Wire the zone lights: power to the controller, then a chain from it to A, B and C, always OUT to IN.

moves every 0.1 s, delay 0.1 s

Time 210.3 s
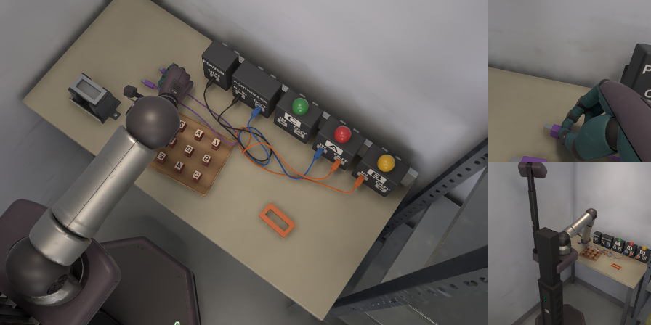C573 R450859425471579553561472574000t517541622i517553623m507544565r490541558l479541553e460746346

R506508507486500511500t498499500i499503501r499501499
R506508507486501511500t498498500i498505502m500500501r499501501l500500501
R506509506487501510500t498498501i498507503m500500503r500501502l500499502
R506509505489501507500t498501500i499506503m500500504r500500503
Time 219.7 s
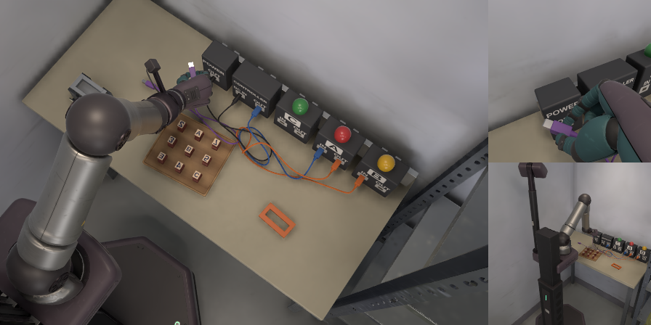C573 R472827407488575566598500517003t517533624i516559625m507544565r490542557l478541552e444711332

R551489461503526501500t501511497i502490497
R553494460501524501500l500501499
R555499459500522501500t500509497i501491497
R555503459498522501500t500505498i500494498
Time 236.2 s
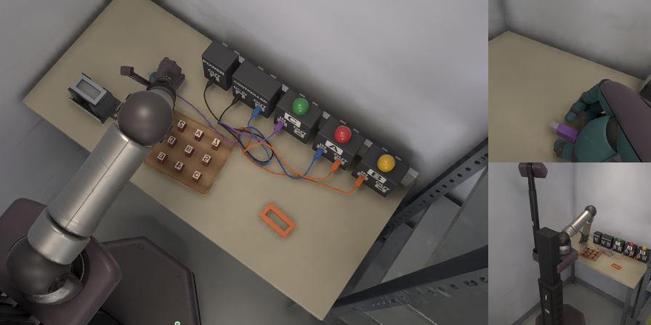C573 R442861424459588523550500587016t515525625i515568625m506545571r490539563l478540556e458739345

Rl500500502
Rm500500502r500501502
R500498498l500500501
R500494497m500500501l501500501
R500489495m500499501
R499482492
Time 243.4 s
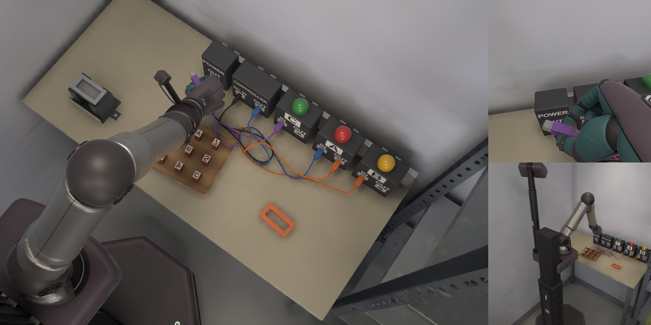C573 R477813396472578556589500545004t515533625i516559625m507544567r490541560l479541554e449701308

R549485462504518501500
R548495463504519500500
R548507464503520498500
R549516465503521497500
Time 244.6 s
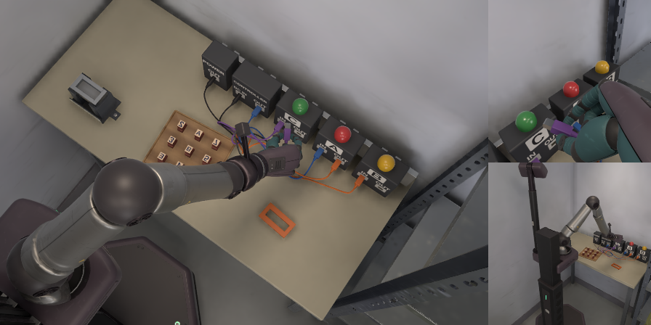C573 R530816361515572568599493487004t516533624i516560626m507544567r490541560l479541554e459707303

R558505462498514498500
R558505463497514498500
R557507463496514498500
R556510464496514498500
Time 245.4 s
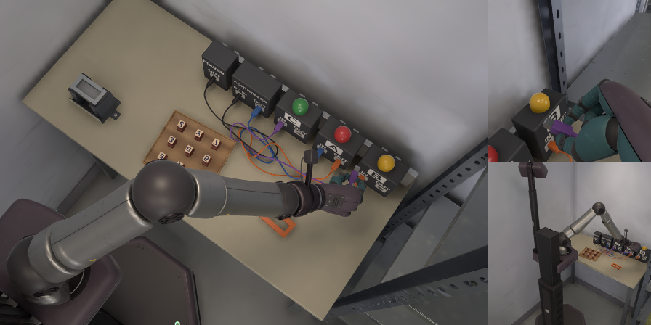C573 R568823338536576554590487458004t516533625i516560625m507544567r490542559l479541554e470720308

R527552487486517504500t500510497i501491497m500500497r500501498
R523550492487515504500t500511497i502490497m500500497r500501498l500501498
R519542498490512503500
R514534503493508502500t501512497m500501499
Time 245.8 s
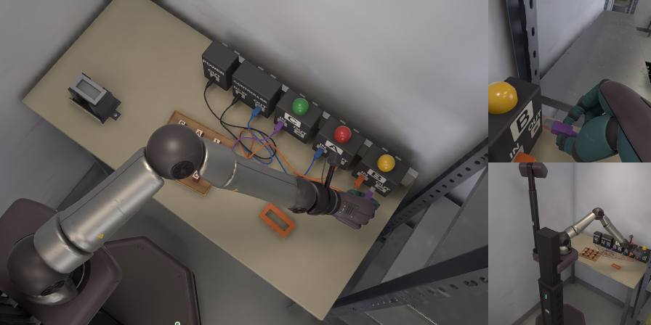C573 R578840331540585535581485444003t515533624i516559625m507544564r490543557l478541552e471741332

R509523505496505501500r500500499
R504515504t501509497i501491497
R501508502t500506498i500495498
Rt500504499i500496499m500499501r500500501l501499501
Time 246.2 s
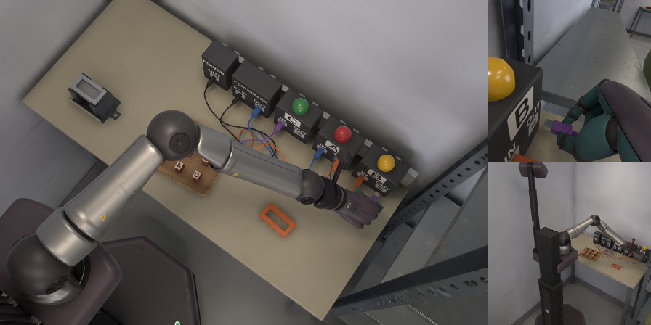C573 R582850332540587527577483439003t515534625i516559625m507545563r490543556l478542551e467761344

Rm500499502r500499502l501499502
Rm500499503
Rt501505498r500499502
hold
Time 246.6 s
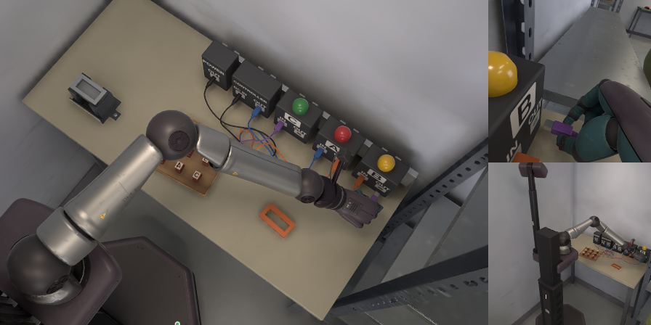C573 R582851332541587527577483439004t515533625i516560626m507544565r490542558l479541553e466763345

hold
hold
hold
hold
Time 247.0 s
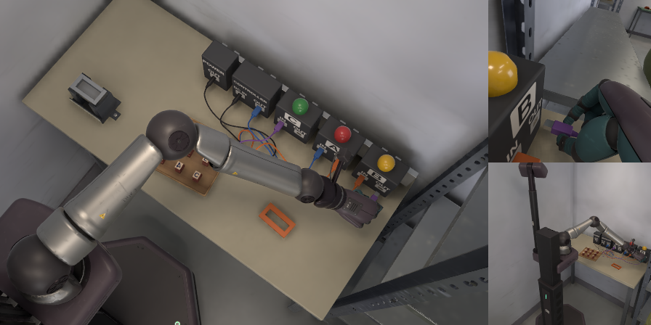C573 R582851332541587527577483439004t515533624i516560626m507544566r490541559l479541553e466763345

R500499501498500499500
R501499502497499498500
R502500505495498496500
R503499506495498495500
R503500507496499496500
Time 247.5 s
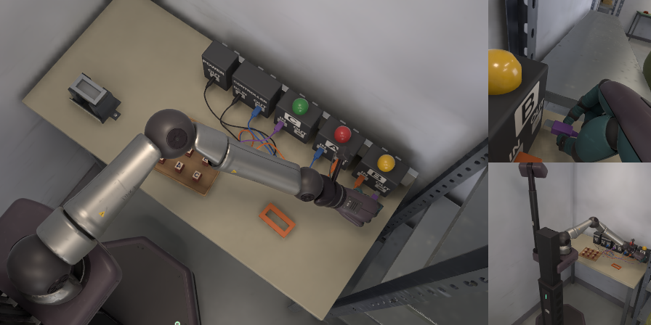C573 R583851333542587525577480440004t515533624i516560626m507544566r490541559l479541553e465766347

R503499507
R503499505
R502499503499500499500
hold
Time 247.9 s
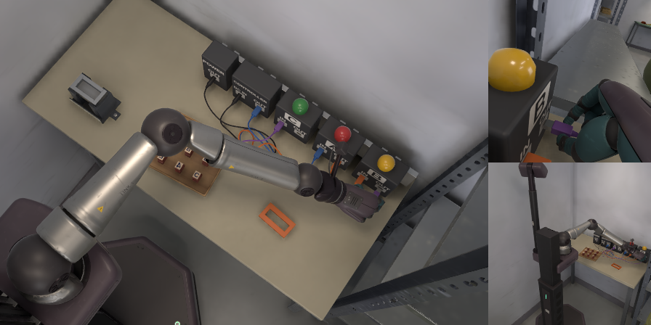C573 R584851335545587522577475441004t515533624i516560626m507544566r490541559l479541553e462772350

hold
hold
hold
R499499501t500509498i502490497m500500501l500500501
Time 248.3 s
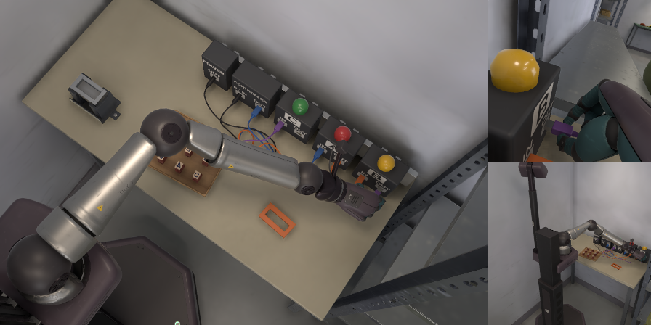C573 R585851335545587521577474441004t515533624i516560626m507544566r490541559l479541553e461774351

R500499502t501516495i503483494
R500500504t502520493i504480492m500501499r500501499l500500499
R500500506t503521492i504478490m500501497r500501498
R500500509t503525490i504474488l500501498
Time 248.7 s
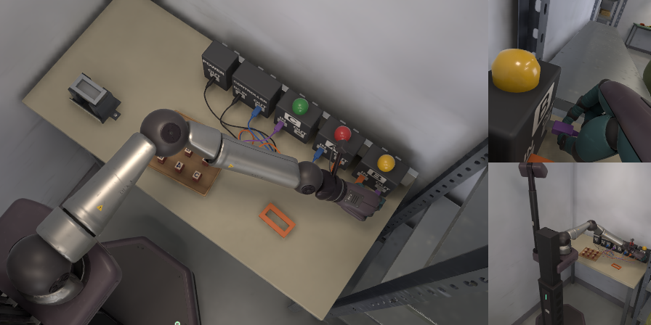C573 R585851335545587521577474441002t515535624i518559626m507544566r490542559l478541553e461775351

R501499511t504528487i504470484r500501498
R501499511t505532485i506467482m500500499l500501499
R501499511t507535482i508463479
Rt508538479i509460475
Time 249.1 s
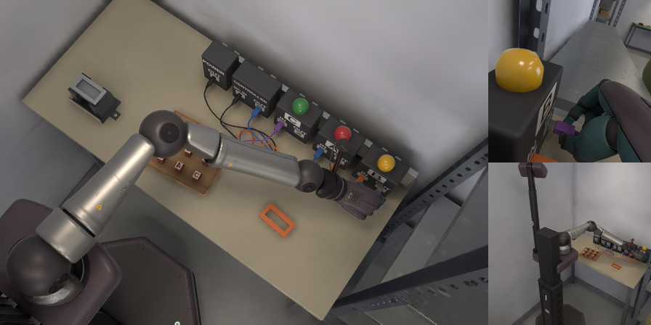C573 R585851336545587520576474441001t513536623i516560625m507545564r490543557l478542551e460777351

hold
hold
Rt508536480i509459474
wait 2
R502498511
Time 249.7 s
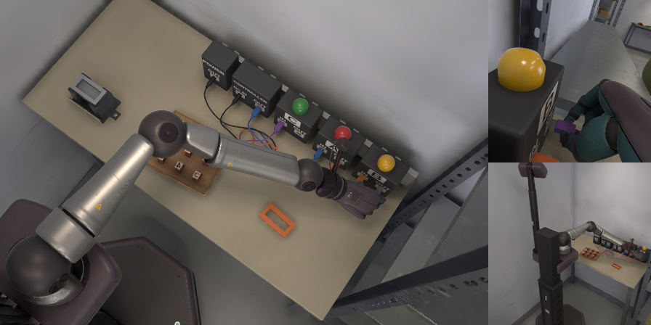C573 R585851336545587520576474440000t513538623i515561625m507545563r490543556l478542551e460778352

R502498513
R502498516t509534481i510457474
R502498518
R503498519t508535480i509458475
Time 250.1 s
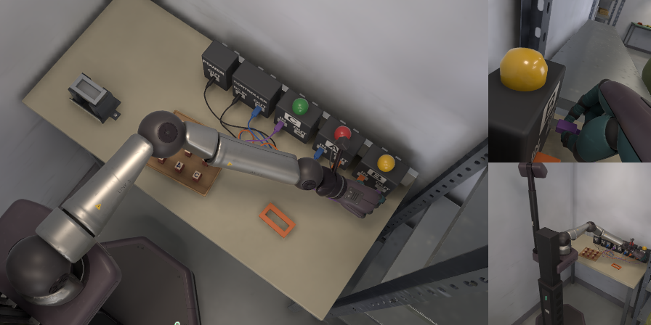C573 R585851337545587520576474440000t511539622i515562625m507545563r490543556l478542551e459779352

R503498519
hold
R502499513
Rt511529483i510453474
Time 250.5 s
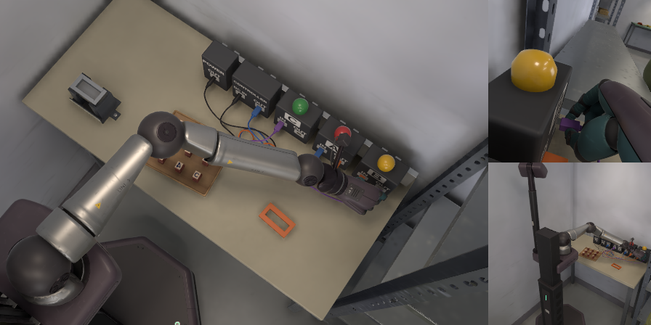C573 R585852339545587520576474440000t509545620i515567626m507545563r490543556l478542551e459781352

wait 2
R500498513
R499498514
R498499515
R497499517
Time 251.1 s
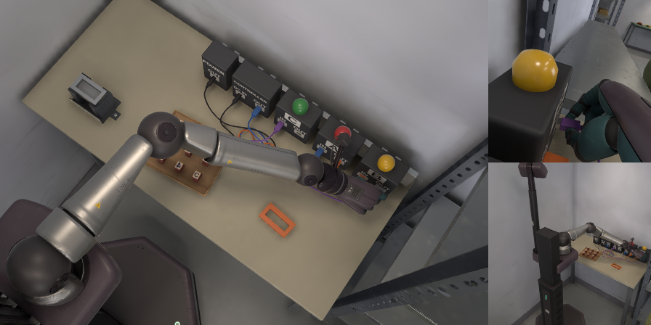C573 R585852339545587520576474440000t508545620i515567626m507545563r490543556l478542551e458781352

R497499518
R498499518
R499498517
hold
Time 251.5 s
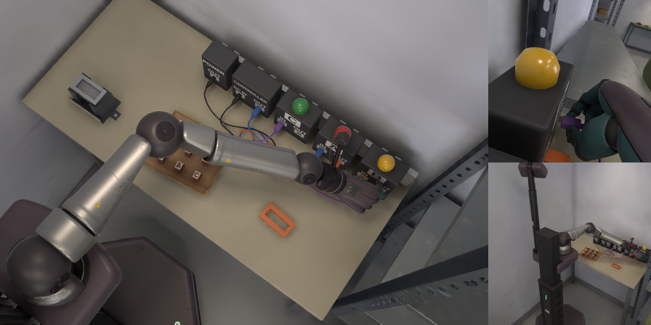C573 R585852340545587520575474440000t509548619i514570626m507545563r490543556l478542551e457782353

hold
R499498517
R498499518
R498499519
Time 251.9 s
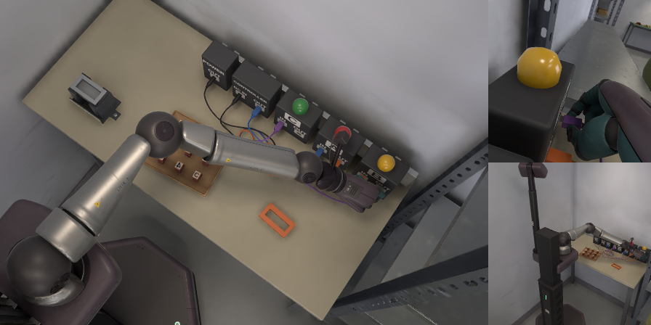C573 R585852340545587519575474439000t509549618i514572626m507545563r490543556l478542551e457782353

R498499520
R499498519t510521487
hold
hold
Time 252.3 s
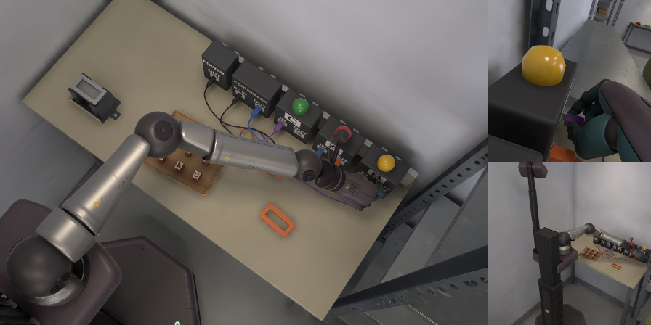C573 R584852342545587519575474439000t510553617i514575626m507545563r490543556l478542551e456784354

hold
R500497510t508514493i509450480m500500499r499500499
R500497504t508507497i508457485l500500499
R501497498t507503499i507461488
R501498495501497500500t504502500i504472494
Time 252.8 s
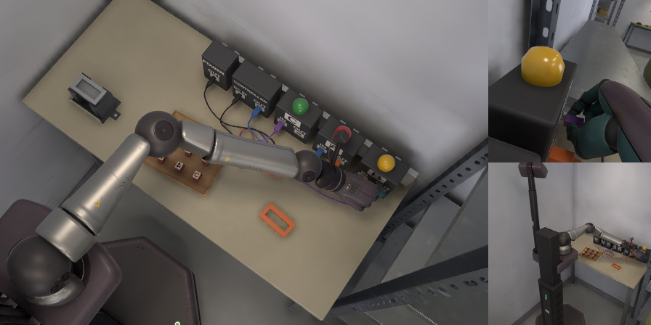C573 R584852341545587520576474440000t511550618i514573627m507545562r490543556l478542551e457783353

R500498497t500504498i501493499l500500501
Rt498505498i499506500
Rt498504497i499507499
Ri500504499
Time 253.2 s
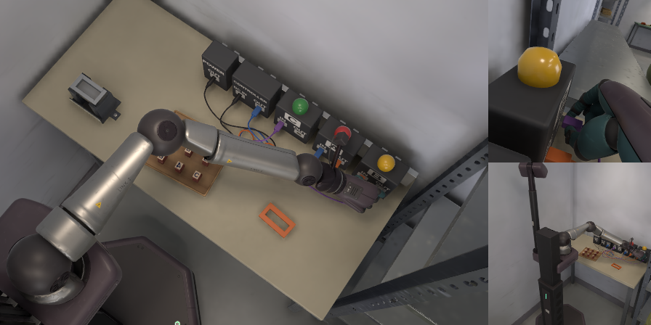C573 R585852341545587522577475441000t510548619i514574627m507545562r489543556l477542551e459779353

hold
Rt501502499
Rt505485506i501491499m499499512r501497510l502497508
Rt505485506i501492499
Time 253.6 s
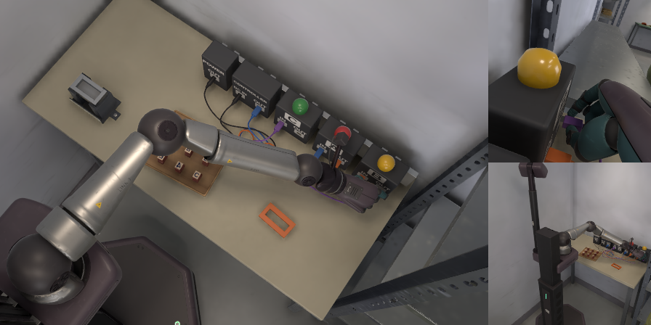C573 R585852341545587522577475442000t510547618i514576626m507545563r489543556l477542552e459778352

Ri501492500
R499499499t502497501i501497499
R499499498t501505499i501494499m500500499r500501500l500500499
R499499496t500495501i500494500m500500501r500500501l500500501
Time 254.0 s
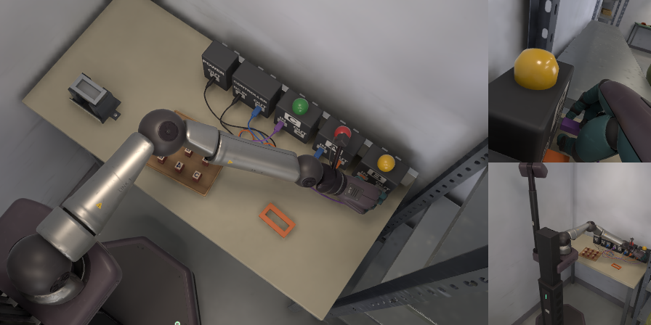C573 R585852340545587522577475441008t515534624i515570625m506544574r490540566l479539559e459778352

R499499494t500494501i500493500
R499499492i500494500m500500501l500500501
R499499491i500495499
R499499491i500496499
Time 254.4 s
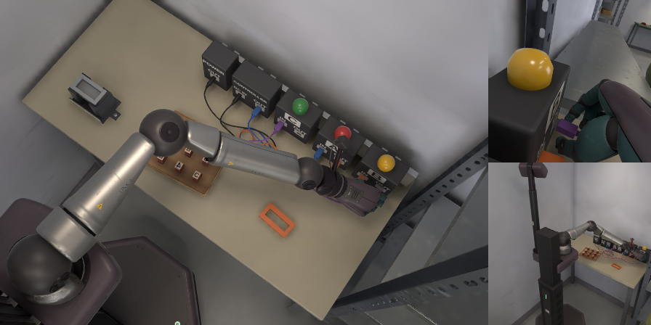C573 R585852338545587522577475441010t515530625i515565626m506543574r490540566l479539560e460777351

R499499492
R500499493i500501500
R500499495i500502500
hold
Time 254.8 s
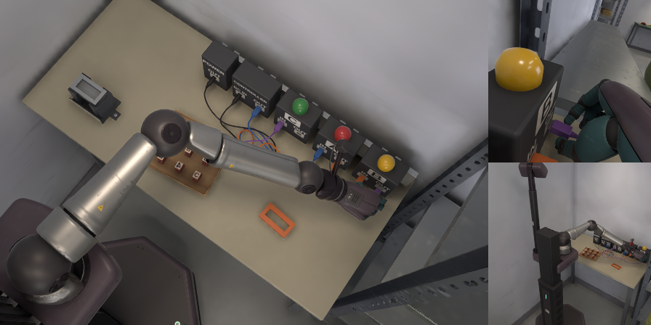C573 R585852336545587522577475441009t515529625i515563625m506543574r490540566l479539560e461775351

Ri500502500
Rt500506500i500497501
hold
Rt500506500i500495500
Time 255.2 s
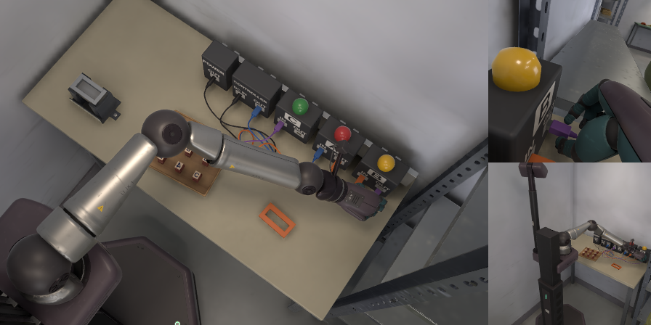C573 R585852336545587522577475441007t515531625i515563626m506544574r490540566l479539560e462774350

Rt500501500i500493500
Rt500504499i500496499
Rt501508497i501492497m500500498r500501498l500500499
Rt501514496i502489496m500500497r500500497l501500497
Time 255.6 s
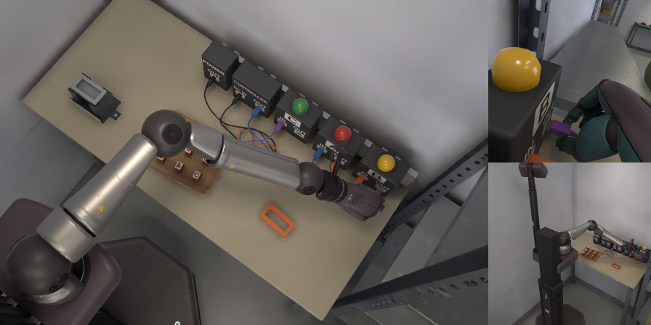C573 R585852336545587522577475441004t515532625i515560626m506544574r490540566l479539560e462774350

Rt501514496i502488496m500500497
Rm500500497r500500497l501501497
Rm500500497r500500497l501500497
Rt501512496m500500497
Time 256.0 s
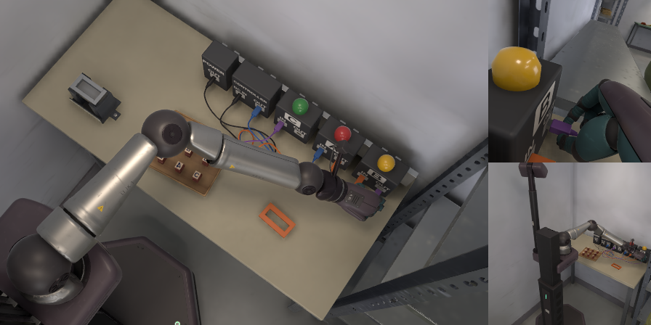C573 R585852336545587522577475441003t515534625i516560626m506544571r491540563l479540556e462774350

Rm500500497r499500497l500500498
hold
Rm500500497r500500497l500500498
hold
Rm500500497r500501498l500501498
hold
Rm500501497
